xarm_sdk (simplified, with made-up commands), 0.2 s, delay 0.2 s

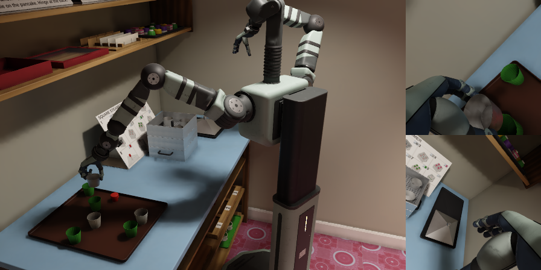R 401 -202 518, -1 0 -100, 100 0 -1, 81, tips 13 -10 103, 18 89 104, 3 90 105, -11 90 102. L 424 619 146, 0 1 -100, -80 -60 -1, 49, tips 13 -8 104, 20 -70 105, 5 -70 105, -9 -34 56. Base. Camera -771 1060 863, 69 -59 -42, -66 -75 -3
right.set_servo_cartesian([401.2, -201.7, 517.8, -179.4, -0.1, 90.0])
right.set_gripper_position(850)
right.move_thumb(12.5, -10.4, 103.3)
right.move_index(17.7, 89.0, 104.3)
right.move_middle(3.3, 89.6, 105.3)
right.move_ring(-10.5, 89.9, 102.2)
left.set_servo_cartesian([424.0, 619.3, 146.3, -179.6, 0.2, -52.8])
left.set_gripper_position(518)
left.move_thumb(12.7, -8.2, 104.5)
left.move_index(20.0, -69.9, 105.3)
left.move_middle(5.4, -69.9, 104.8)
left.move_ring(-8.6, -34.1, 55.8)
base.move(0.0, 0.0, 0.0)

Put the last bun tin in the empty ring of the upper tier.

right.set_servo_cartesian([401.4, -201.9, 517.7, -179.4, -0.2, 90.0])
left.set_servo_cartesian([464.6, 529.0, 168.0, -179.5, 0.3, -62.8])
left.set_gripper_position(508)
left.move_thumb(11.7, -9.2, 104.5)
left.move_middle(5.4, -69.3, 105.3)
left.move_ring(-8.6, -34.1, 56.1)
